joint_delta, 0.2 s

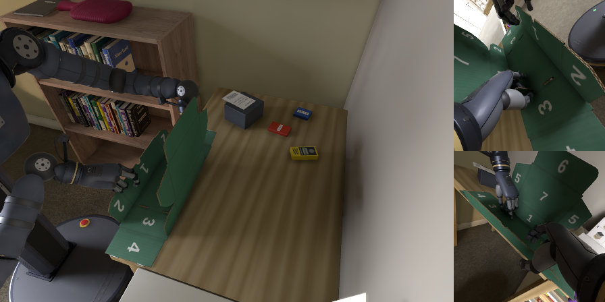R joints 32 15 -80 124 -11 -82 69, 369 102 840, 22 27 -94, 90 32 30, 46, tips 14 16 124, 24 78 125, 6 77 125, -10 40 66, -21 39 60. L joints 22 46 -18 92 79 -84 -80, 493 309 794, 18 8 -98, 2 100 9, 22, tips 17 -54 119, 18 -117 119, 3 -66 121, -13 -81 122, -27 -90 109. Torso joints 661. Base. Camera 802 -321 1505, -19 68 -71, 97 26 -1

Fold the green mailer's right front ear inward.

R485560553536585501520500t500500500i500500500m500499500l500500500 L500492479482472504494485t501496498i505503502m501509498r500500500l500499499 T499 B500500500
